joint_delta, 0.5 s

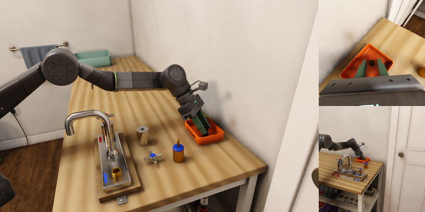R joints 37 75 24 -31 60 -119, 636 -632 857, 2 -58 -82, -100 -4 0, 30. Torso joints 378. Camera 22 -834 1262, 76 49 -44, 52 -85 -5

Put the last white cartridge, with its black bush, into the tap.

R489477467514545465500
